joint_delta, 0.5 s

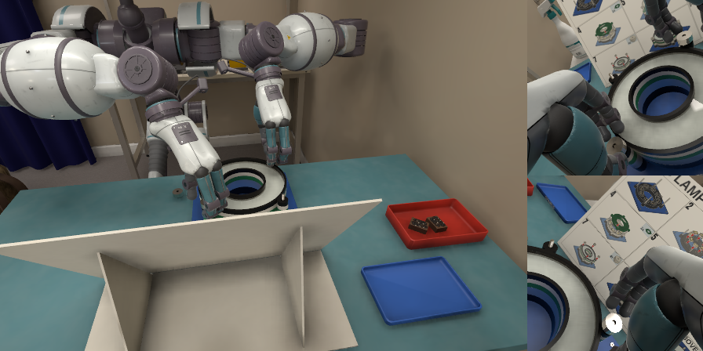R joints 129 11 -88 94 -117 70 -124, 747 243 98, 2 0 -100, 85 52 2, 46, tips 8 20 152, 34 87 155, 9 87 154. L joints 122 88 -78 137 63 -81 67, 578 389 96, 1 0 -100, -96 -28 0, 27, tips 22 -40 151, 34 -87 155, 9 -87 154. Torso joints 311. Base. Camera 1205 335 482, -81 4 -59, 7 100 -2

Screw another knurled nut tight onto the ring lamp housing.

R499502502499506498493491t513508501i500500500m500500500 L499494500499497494508509t502510502i500500500m500500500 B500500501
